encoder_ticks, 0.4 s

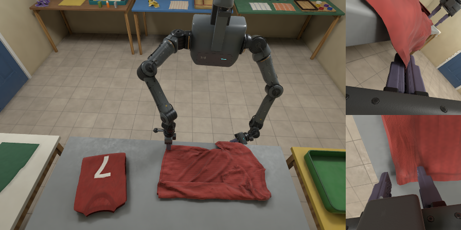R joints 87 29 -127 79 -50 2 48, 535 -244 809, 5 0 -100, 100 7 5, 46. L joints 22 39 -90 55 40 49 -90, 424 184 729, 49 -87 -9, -73 -46 50, 7. Torso joints 461. Base. Camera 1213 -123 1937, -64 -9 -76, -13 99 0
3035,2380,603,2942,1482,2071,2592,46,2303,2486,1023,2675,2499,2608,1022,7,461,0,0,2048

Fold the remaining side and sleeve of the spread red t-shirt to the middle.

3022,2379,604,2931,1495,2069,2586,46,2303,2486,1023,2675,2499,2609,1022,6,461,0,0,2048
